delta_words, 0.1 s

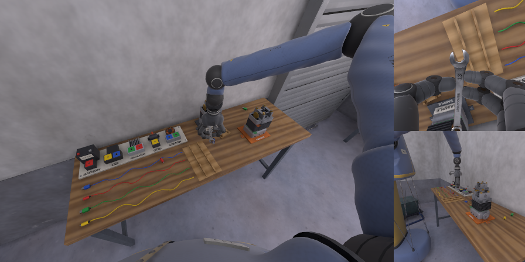R 77 641 542, 0 100 0, -100 0 -3, 10, tips 0 -17 158, 15 16 159, -15 15 159. Base. Head -4 47. Camera 801, 0 74 67, 100 0 0

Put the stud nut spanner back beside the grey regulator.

R left 56 down 16 near 17 ccw 15 close 10t500506497i500496498m500494497 B500500500 E501500
